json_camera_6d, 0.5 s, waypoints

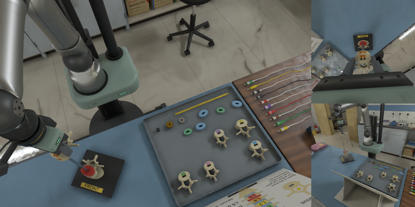R -254 119 584, 8 47 88, -96 -21 20, 49. Base. Camera 904, -7 -48 -87
{"arm": {"position": [-0.254, 0.119, 0.584], "rotation": [-0.278, 0.857, -0.434, -0.957, -0.210, 0.198], "gripper": 0.049}, "base": [0.000, 0.000, 0.000]}

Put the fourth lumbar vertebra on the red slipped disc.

{"arm": {"position": [-0.251, 0.141, 0.624], "rotation": [-0.285, 0.799, -0.529, -0.957, -0.208, 0.201], "gripper": 0.039}, "base": [0.000, 0.000, 0.000]}
